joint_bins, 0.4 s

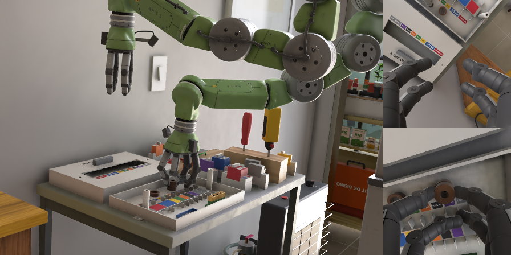R joints -45 13 32 43 147 103 -62, 434 156 868, 5 3 -100, -25 -97 -4, 18, tips 18 -20 146, 18 14 145, -18 19 145, -18 13 132. L joints 14 0 85 32 110 160 42, 524 308 1128, 0 0 -100, -60 80 0, 39, tips 18 27 146, 18 -28 147, -18 -28 147, -18 28 147. Torso joints 832. Base. Camera -369 1241 1313, 57 -80 -21, -80 -59 8

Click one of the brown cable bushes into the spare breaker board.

128 130 124 126 130 123 130 7 128 128 128 128 127 128 128 127 127 128 128 128 128 129 127 127 128 128 128 77 128 128 128 128 128 128 128 128 128 128 128 128 128 128 128 128
